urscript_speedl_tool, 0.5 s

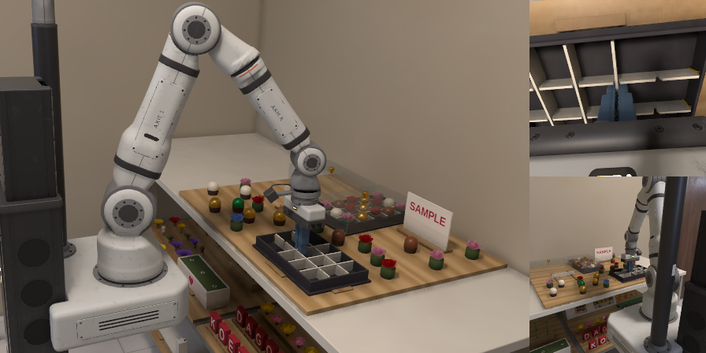R 122 585 1251, 1 100 0, -47 1 88, 2. Base. Camera 1404, 2 31 95, 100 -6 0

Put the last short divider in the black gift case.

speedl(in_tool([0.000, 0.000, -0.005, 0.00, 0.00, 0.00]), a=5)
rq_move(217)
set_base([0.000, 0.000, 0.000])
